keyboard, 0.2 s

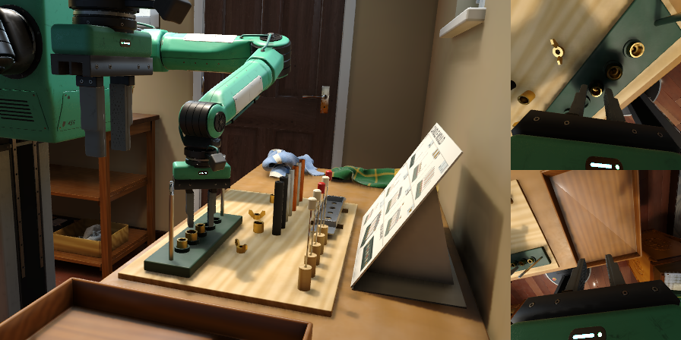R -158 93 510, 0 100 0, -33 0 -94, 34. L -99 322 916, 0 100 0, -97 0 -25, 30. Base. Camera 387, 1 22 97, 100 -4 0

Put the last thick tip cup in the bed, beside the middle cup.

L> d12 r22 w9 k2 q6
